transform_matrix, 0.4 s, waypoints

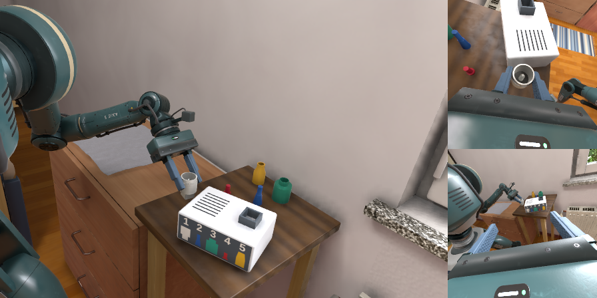R 314 -248 1056, 12 98 -17, 99 -13 -5, 110. L 346 323 864, 58 -45 -68, -61 -79 1, 40. Base. Camera 497 -346 1312, -10 88 -46, 98 17 11
right matrix: 0.067 0.991 0.119 0.314 0.168 -0.128 0.977 -0.248 0.984 -0.046 -0.175 1.056; gripper: 0.110
left matrix: 0.541 -0.610 0.580 0.346 -0.410 -0.793 -0.451 0.323 0.735 0.006 -0.679 0.864; gripper: 0.040
base: 0.000 0.000 0.000

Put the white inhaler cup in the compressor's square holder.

right matrix: 0.068 0.991 0.119 0.314 0.168 -0.128 0.977 -0.248 0.984 -0.046 -0.175 1.056
left matrix: 0.619 -0.446 0.646 0.391 -0.307 -0.895 -0.324 0.353 0.723 0.003 -0.691 0.959; gripper: 0.037
